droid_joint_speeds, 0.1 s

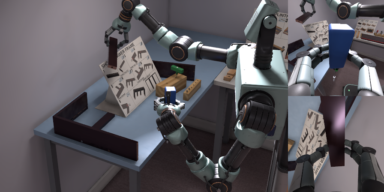R joints 78 21 50 10 -107 -26, 715 -440 362, 38 -3 -92, 90 21 37, 35, tips 0 -25 144, 12 27 146, -12 27 146. L joints 13 -4 134 76 -100 56, 396 2 325, 9 -97 -22, -100 -10 0, 35, tips 0 29 146, 12 -23 144, -12 -23 144. Torso joints 736. Base. Camera 264 1553 1270, 13 -85 -51, -99 -15 0

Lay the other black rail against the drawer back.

[-0.01, -0.10, -0.03, -0.07, -0.04, -0.43, 0.84, 0.000, 0.000, 0.000, 0.000, 0.000, 0.000, 0.000, 0.000, 0.000, 0.10, -0.06, -0.08, -0.17, -0.03, 0.11, 0.84, 0.000, 0.000, 0.000, 0.000, 0.000, 0.000, 0.000, 0.000, 0.000, 0.000, 0.000, 0.000, 0.00]
